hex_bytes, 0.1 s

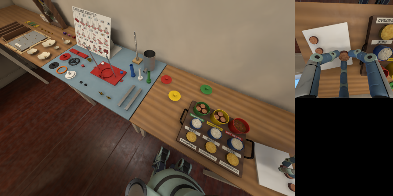R 593 509 -66, -9 100 -1, -50 -4 87, 25, tips 0 -21 146, 18 10 146, -17 10 146. Base. Camera 613, 0 88 48, 100 0 0

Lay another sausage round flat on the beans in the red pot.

7ED9258137D6849803EE3800800800800800800800800800800800800
